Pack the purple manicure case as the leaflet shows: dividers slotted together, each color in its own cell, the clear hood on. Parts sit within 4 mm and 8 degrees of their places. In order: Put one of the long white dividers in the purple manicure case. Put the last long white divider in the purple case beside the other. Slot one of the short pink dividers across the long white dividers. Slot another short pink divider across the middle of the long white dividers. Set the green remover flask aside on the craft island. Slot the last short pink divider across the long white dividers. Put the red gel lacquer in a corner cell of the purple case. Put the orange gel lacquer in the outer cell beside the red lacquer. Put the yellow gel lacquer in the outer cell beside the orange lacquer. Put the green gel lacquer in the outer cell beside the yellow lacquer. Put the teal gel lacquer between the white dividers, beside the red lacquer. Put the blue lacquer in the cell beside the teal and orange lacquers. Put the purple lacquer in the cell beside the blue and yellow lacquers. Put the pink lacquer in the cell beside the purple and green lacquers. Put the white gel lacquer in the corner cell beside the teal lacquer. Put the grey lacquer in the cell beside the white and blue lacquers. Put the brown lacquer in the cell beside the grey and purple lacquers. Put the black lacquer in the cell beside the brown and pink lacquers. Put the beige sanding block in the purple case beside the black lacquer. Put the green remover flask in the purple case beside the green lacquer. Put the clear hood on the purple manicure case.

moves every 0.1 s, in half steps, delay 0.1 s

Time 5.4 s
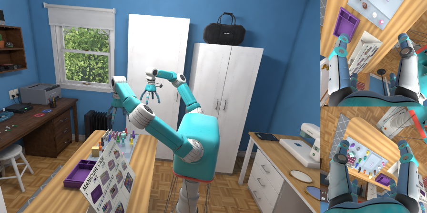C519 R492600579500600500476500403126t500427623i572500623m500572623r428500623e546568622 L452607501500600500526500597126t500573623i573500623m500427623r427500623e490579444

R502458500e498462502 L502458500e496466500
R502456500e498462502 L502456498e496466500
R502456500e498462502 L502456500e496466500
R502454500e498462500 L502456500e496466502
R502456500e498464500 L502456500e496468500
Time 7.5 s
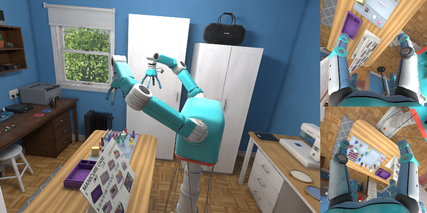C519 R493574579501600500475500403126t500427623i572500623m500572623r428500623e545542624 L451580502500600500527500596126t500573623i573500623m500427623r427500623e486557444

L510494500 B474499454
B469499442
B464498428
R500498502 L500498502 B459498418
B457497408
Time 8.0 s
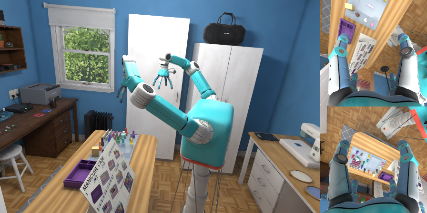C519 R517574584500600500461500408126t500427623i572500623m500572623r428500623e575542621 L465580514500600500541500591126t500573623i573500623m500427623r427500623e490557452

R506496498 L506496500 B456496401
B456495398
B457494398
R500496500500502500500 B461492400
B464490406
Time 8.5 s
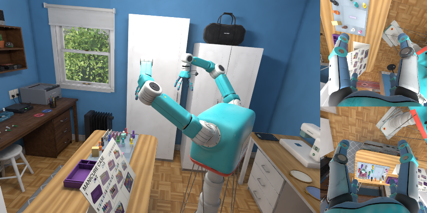C519 R557574587500600500439500421126t500427623i572500623m500572623r428500623e622542608 L489580532500600500562500578126t500573623i573500623m500427623r427500623e497557466

R498498500500500500500 B469489413
L498498500 B474487422
B479486432
R496498500 B485485444
L498498498 B493483457
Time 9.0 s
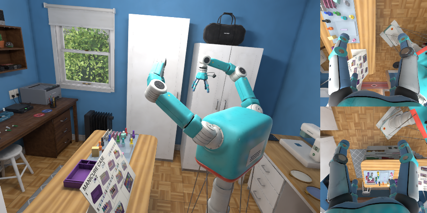C519 R587574583500600500424500435126t500427623i572500623m500572623r428500623e656542590 L509580544500600500577500564126t500573623i573500623m500427623r427500623e503557479

B502482470
R498500506 L498500504 B513482484
B525482496
B537482499
B546483494
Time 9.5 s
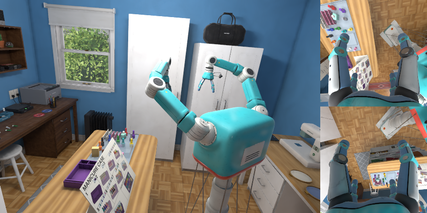C519 R596573591500600500416500445126t500427623i572500623m500572623r428500623e664542591 L514580561500600501584500554126t500573623i573500623m500427623r427500623e500557497

B554483490
R500500504 L500498504 B560483487
B563483485
B563483485
R502496498500498500500 B561482488
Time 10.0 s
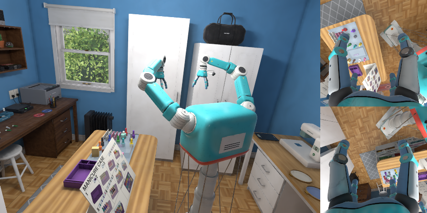C519 R591574620500600500411500455126t500427623i572500623m500572623r428500623e659542611 L506580600500600500590500544126t500573623i573500623m500427623r427500623e485557536

B555482491
R504496496500500500500 L506496496 B548482495
R504496492 B539481502
B527481509
B514480515
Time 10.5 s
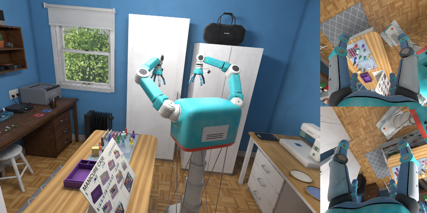C519 R589574647500600499406500465126t500427623i572500623m500572623r428500623e656542630 L503580636500600500594500533126t500573623i573500623m500427623r427500623e475557575

L502494490
hold
hold
hold
hold
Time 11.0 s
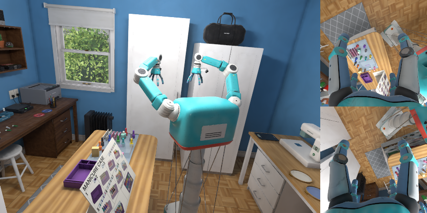C519 R586573649500600500407500463126t500427623i572500623m500572623r428500623e653542635 L499580637500600501593499536126t500573623i573500623m500427623r427500623e473556576

hold
hold
hold
hold
hold
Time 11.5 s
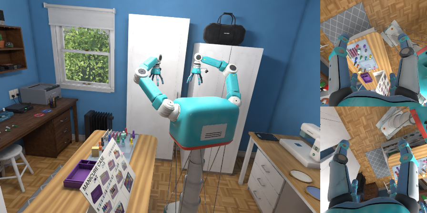C519 R586574650500600500407500462126t500427623i572500623m500572623r428500623e653542636 L499580637500600500593500536126t500573623i573500623m500427623r427500623e473557576

L490506496500496500500t500492500i491500500m500509500r509500500e494496490 B500500500
L480516490500492500500t500488500i488500500m500512500r512500500e486492478
L460534485500484500500t500489500i489500500m500511500r511500500e473494465
R504496494 L446550479500474500500t500491499i490500499m500510499r510500499e461508459
L435560475500468500500t500494500i489500500m500511500r511500500e455522459
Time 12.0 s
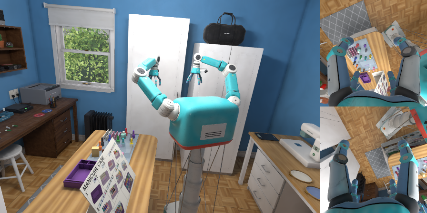C519 R585574651500600499408500462126t500427623i572500623m500572623r428500623e652542636 L494585636500600500590500543110t500562623i562500623m500439624r438500624e470555571

L428566478500464500500t500495500i489500500m500511500r511500500
L428566480500464500500t500495500i488500500m500512500r512500500
R502498500 L432562477500462500500t500493500i488500500m500512500r512500500
L435558475500462500500t500492500i488500500m500512500r512500500
R502496494 L437556473500462500500t500492500i488500500m500512500r512500500
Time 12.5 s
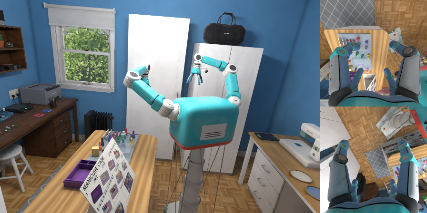C519 R586574650500600499407500462126t500427623i572500623m500572623r428500623e653542636 L474604630501600500569500572081t500551623i544500623m500457623r457500623e457564559

R498498498 L437554475500462502500t500492500i488500500m500512500r512500500
L438556479500462502500t500491500i488500500m500512500r512500500
L440554481500462500500t500488500i487500500m500513500r513500500
L442552479500462500500t500488500i487500500m500513500r513500500
L442552477500462502500t500488500i492500500m500508500r508500500
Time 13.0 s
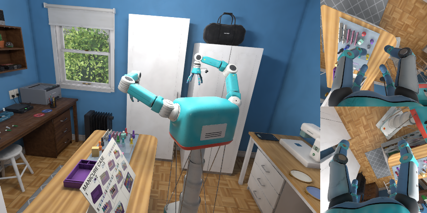C519 R586574650500600499407500462126t500427623i572500623m500572623r428500623e653542636 L458618625500600500542500591053t500538623i528500624m500472624r472500624e452570552

L442552479500462502500t500487500i494500500m500506500r506500500
L442552481500462500500t500487500i496500500m500504500r504500500
L440552481500464500500t500496498i492500497m500508497r508500497
L442554479500464500500t500489494i480500490m500520490r520500490
L442554479500462500500t500497499i496500498m500504498r504500498
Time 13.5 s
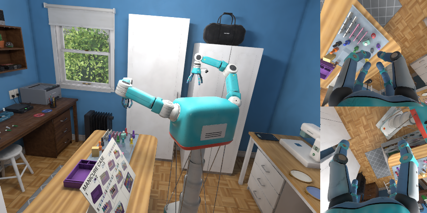C519 R586574650500600500407500462126t500427623i572500623m500572623r428500623e653542636 L442633620500600500508500600024t500520623i517500623m500483623r483500623e448576548

L440554479500462502500t500491498i492500496m500508496r508500496
L438554479500462502500t500489496i488500493m500512493r512500493
L438556479502462500500t500503503i508500504m500492504r492500504
L436558479502462500500t500507504i511500505r489500505
L434560477500464502500
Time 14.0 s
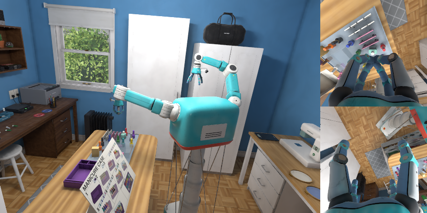C519 R586574650500600500407500462126t500427623i572500623m500572623r428500623e653542636 L425649615501600500471500596005t500510620i507500619m500492619r493500619e446583547

L434564477500464502500
L434568477500464502500
L438568479500466500500
L446564481500472500500
L460558487500478502500
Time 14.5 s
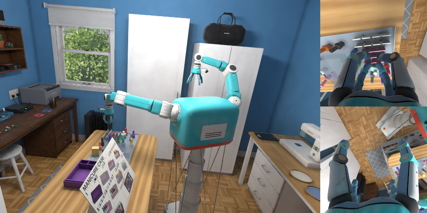C519 R586574650500600500407500462126t500427623i572500623m500572623r428500623e653542636 L406668610501600500441501581020t500517623i517500623m500483623r483500623e446595552

L478544492500488502500
L492528494
L498510496
L500502498
hold
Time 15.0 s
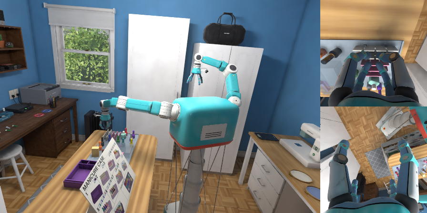C519 R586574650500600500407500462126t500427623i572500623m500572623r428500623e653542636 L400679608500600499433501574021t500517623i517500623m500483623r483500623e447604557

L500496500
hold
hold
hold
hold
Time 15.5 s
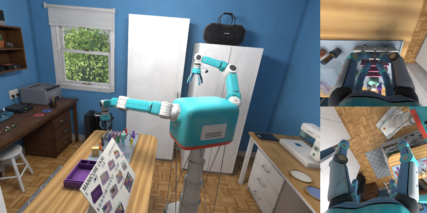C519 R586574650500600500407500462126t500427623i572500623m500572623r428500623e653542636 L400679608500600500433500574021t500517623i517500623m500483623r483500623e447604557

hold
L502494498
hold
L500496496
hold
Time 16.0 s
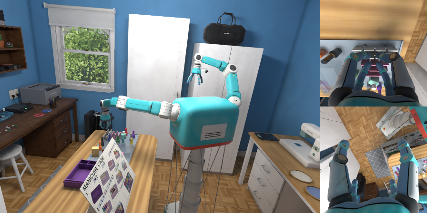C519 R586574650500600500407500462126t500427623i572500623m500572623r428500623e653542636 L400679608500600500433500574021t500517623i517500623m500483623r483500623e447604557

hold
L502510502
L502526504
L500544504
L500554502
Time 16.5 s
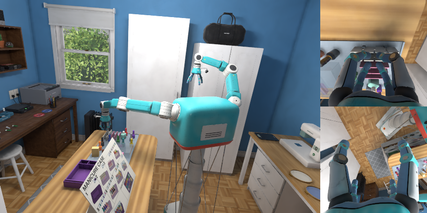C519 R586574650500600500407500462126t500427623i572500623m500572623r428500623e653542636 L400683609500600500433500574021t500517623i517500623m500483623r483500623e448606558

L502546502
L502530500
L500512498
hold
L500498498
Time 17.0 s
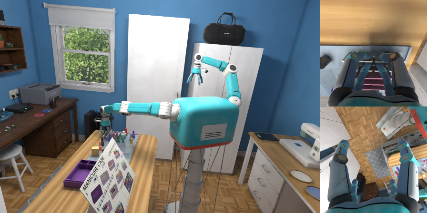C519 R586574650500600500407500462126t500427623i572500623m500572623r428500623e653542636 L400692609500600500433501574021t500517623i517500623m500483623r483500623e452615563

hold
Lt500495500i496500500m500504500r504500500
Lm500505500
Lt500495500i495500500m500505500r505500500
Lt500495500i495500500m500506500r505500500
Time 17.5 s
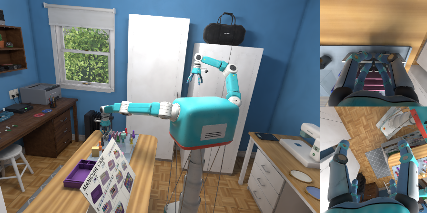C519 R586574650500600500407500462126t500427623i572500623m500572623r428500623e653542636 L400693609500600500433500574013t500513623i514500623m500486623r486500623e452616563

Lt500495500i495500500m500506500r505500500
Lt500495500i495500500m500506500r505500500
Lt500498499i498500499m500503498r501500499
Lt500495497i493500496m500509495r507500496
Lt500490494i487500492m500515491r513500492
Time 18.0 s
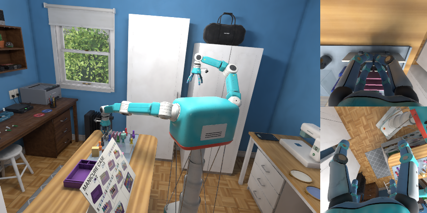C519 R586574650500600500407500462126t500427623i572500623m500572623r428500623e653542636 L400692609500600500433500574007t500510624i511500624m500490624r489500624e452615563

Lt500488493i483500490m500518489r517500490
L502494498i484500491
L500484498i485500491r515500491
L500470498
L502448494
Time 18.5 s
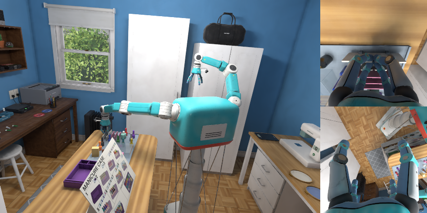C519 R586574650500600500407500462126t500427623i572500623m500572623r428500623e653542636 L400690609500600500433500574004t500509623i509500622m500491623r491500622e450613562

L500430484
L499424464e475428439
L501428440e474426425
L498444420
L498462408
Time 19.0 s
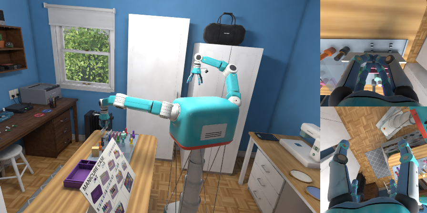C519 R586574650500600499407500462126t500427623i572500623m500572623r428500623e653542636 L400673599500600500433500574003t500509623i509500622m500491623r491500622e445598549

L496476400
L496486394
L498492392
L498496390
L498496392
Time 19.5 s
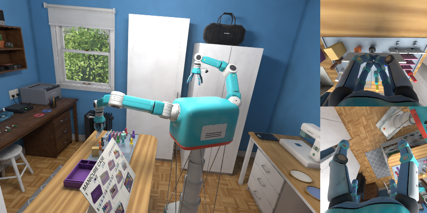C519 R586574650500600499407500462126t500427623i572500623m500572623r428500623e653542636 L399669572500600500433500574003t500508623i509500622m500491623r491500622e443588524

L498496392
L496496392
L496498392
L498498392500500498500
L496496392
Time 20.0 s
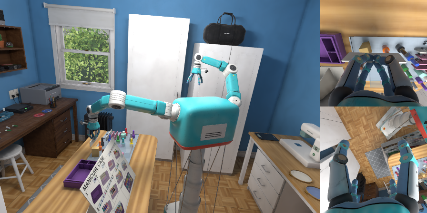C519 R586574650500600500407500462126t500427623i572500623m500572623r428500623e653542636 L397669542500600500433500574003t500508623i509500622m500491623r491500622e448582505

L496496392
L496496392
L498498392500502500500
L498498394
L496498394e513498476
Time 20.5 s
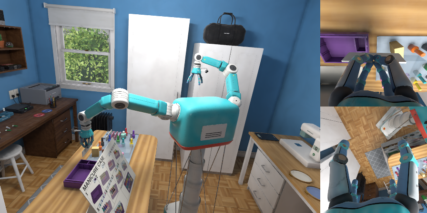C519 R586574650500600500407500462126t500427623i572500623m500572623r428500623e653542636 L396669513500600500434500575003t500508623i509500622m500491623r491500622e454577495

L496500396
L496506402
L498512404
L498522422
L497530442
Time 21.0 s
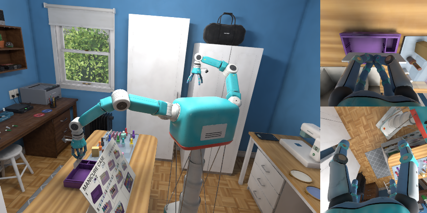C519 R586574650500600500407500462126t500427623i572500623m500572623r428500623e653542636 L395672486500600500433500575003t500508623i509500622m500491623r491500622e455577491

L497528468
L498522488
L500512498
hold
hold
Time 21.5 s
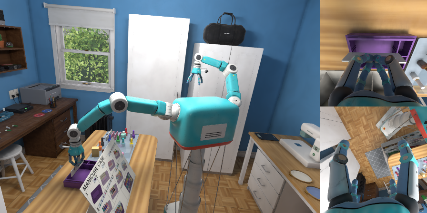C519 R586574650500600500407500462126t500427623i572500623m500572623r428500623e653542636 L394678480500600499433501575003t500508623i509500622m500491623r491500622e451582496

hold
hold
hold
Lt500489493r514501492
L502498500
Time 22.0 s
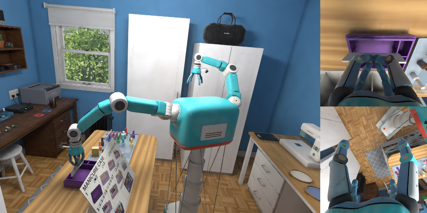C519 R586574650500600500407500462126t500427623i572500623m500572623r428500623e653542636 L394678480500600499433501575003t500508623i509500622m500491623r491500622e451582496

L502500500
hold
hold
hold
L502502500
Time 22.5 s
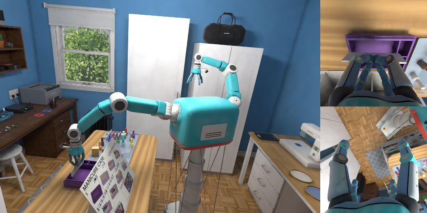C519 R586574650500600500407500462126t500427623i572500623m500572623r428500623e653542636 L395678480500600499433501575003t500508623i509500622m500491623r491500622e451582496

L504506500500500502500
L504508500498498504500
L504506500
hold
hold
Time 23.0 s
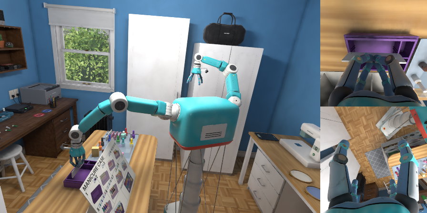C519 R586574650500600500407500462126t500427623i572500623m500572623r428500623e653542636 L395680480498600498433500574003t500508623i509500622m500491623r491500622e451582496

hold
hold
hold
L500506500
L500512498
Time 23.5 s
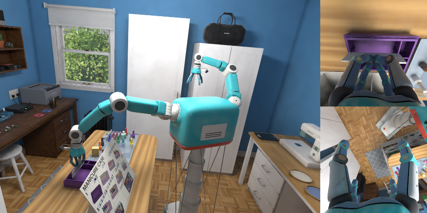C519 R586574650500600500407500462126t500427623i572500623m500572623r428500623e653542636 L395680480498600499433500574003t500508623i509500622m500491623r491500622e451582496

L500518498
L500522498
L500532500e488526512
L500540502
L500534500
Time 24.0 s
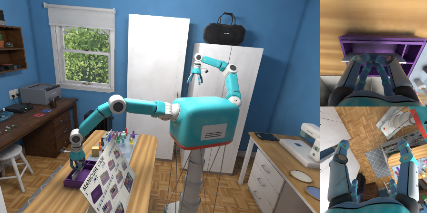C519 R586574650500600500407500462126t500427623i572500623m500572623r428500623e653542636 L396689480499600498433500574003t500508623i509500622m500491623r491500622e448589500

L500522500
L500508500
hold
hold
hold
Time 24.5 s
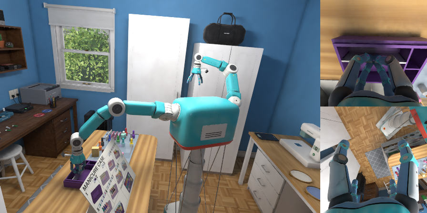C519 R586574650500600500407500462126t500427623i572500623m500572623r428500623e653542636 L395692480499600498433500574003t500508623i509500622m500491623r491500622e447591501

hold
Lt500494497i492500496m500509495r507500496
L500496500t500499500i499500500m500501500r501500500
Lt500502500i501500500m500499500r499500500
L500494500t500503500i503500500m500498500r498500500
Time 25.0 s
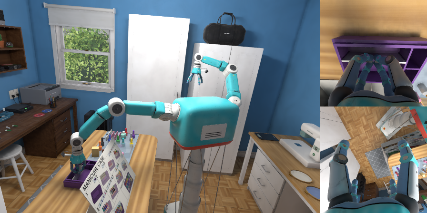C519 R586574650500600500407500462126t500427623i572500623m500572623r428500623e653542636 L395692480499600498433500574006t500509623i510500623m500490624r490500623e447591501

L500484500t500504499i504500499m500497499r497500499
L500470502t500506499i506500499m500493499r494500499
L502448512t500505500i506500500m500493499r493500500
L505436528i504500501m500495500r496500501
L507442554
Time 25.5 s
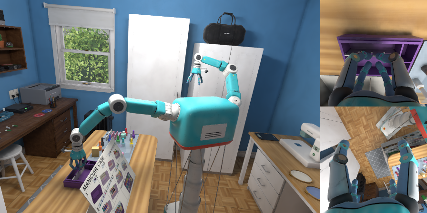C519 R586574650500600500407500462126t500427623i572500623m500572623r428500623e653542636 L395684482498600499433500574019t500516623i516500622m500484623r484500622e449585499

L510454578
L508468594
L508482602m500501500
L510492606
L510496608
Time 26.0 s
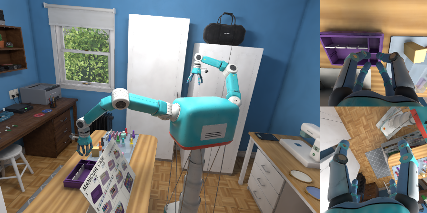C519 R586574650500600500407500462126t500427623i572500623m500572623r428500623e653542636 L398675506498600499433500574021t500517623i517500623m500483623r483500623e455576494

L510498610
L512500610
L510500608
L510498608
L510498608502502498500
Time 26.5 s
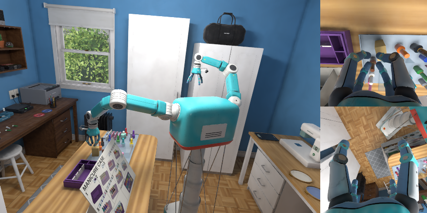C519 R586574650500600500407500462126t500427623i572500623m500572623r428500623e653542636 L401675536499600499433500574020t500517623i517500623m500483623r483500623e450579500

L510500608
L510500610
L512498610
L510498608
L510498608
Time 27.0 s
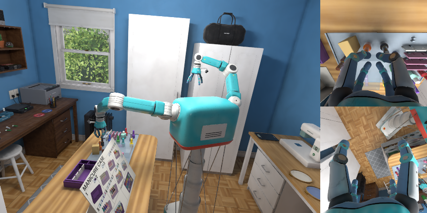C519 R586574650500600500407500462126t500427623i572500623m500572623r428500623e653542636 L404675566500600499434500575020t500517623i517500623m500483623r483500623e445587514

L510498608
L510498608
L510502604
L510504598
L510506584
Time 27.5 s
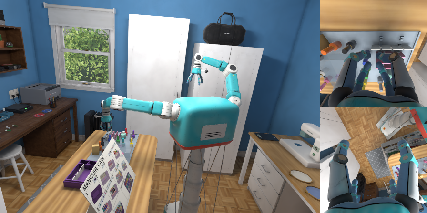C519 R586574650500600500407500462126t500427623i572500623m500572623r428500623e653542636 L407675596500600499434501575020t500517623i517500623m500483623r483500623e442596535

L507506566
L505510540
L502512516
R500496496 L500508502
L500500498502500500500
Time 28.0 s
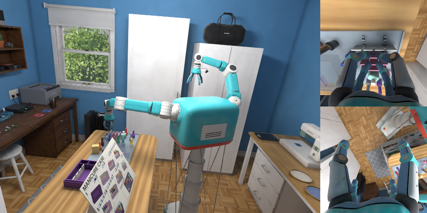C519 R586574650500600500407500462126t500427623i572500623m500572623r428500623e653542636 L408679609500600499434501575020t500517623i517500623m500483623r483500623e445603550

hold
hold
hold
hold
hold
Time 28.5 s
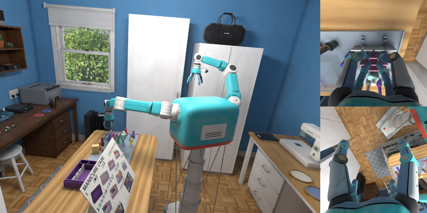C519 R586574650500600500407500462126t500427623i572500623m500572623r428500623e653542636 L408679609500600500434500575020t500517623i517500623m500483623r483500623e445603549

L500496498
hold
L500496498
L500496498
hold
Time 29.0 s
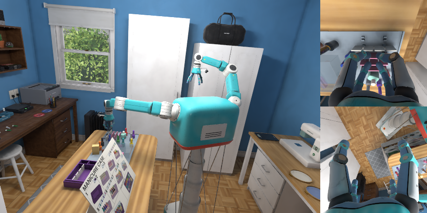C519 R586574650500600500407500462126t500427623i572500623m500572623r428500623e653542636 L408678608500600500434500575020t500517623i517500623m500483623r483500623e445603549

L500500498
L500512498
L502526500
L500544500
L500556500
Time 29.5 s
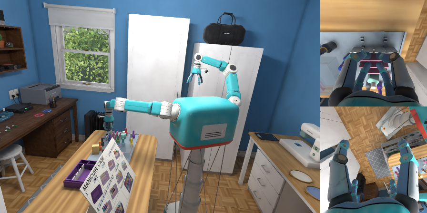C519 R586574650500600500407500462126t500427623i572500623m500572623r428500623e653542636 L408683609500600500434500575020t500517623i517500623m500483623r483500623e445605550

L500546500
L502530498
L502514498
hold
hold
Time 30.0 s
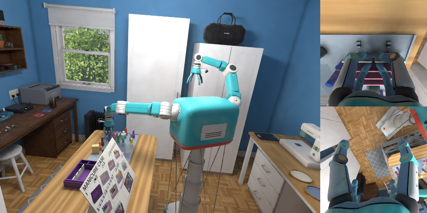C519 R586574650500600500407500462126t500427623i572500623m500572623r428500623e653542636 L408692609500600500434500575020t500517623i517500623m500483623r483500623e447611553

hold
Lt500495500i495500500m500504500r505500500
hold
Lt500495500i495500500m500505500r505500500
Lt500495500i494500500m500505500r506500500
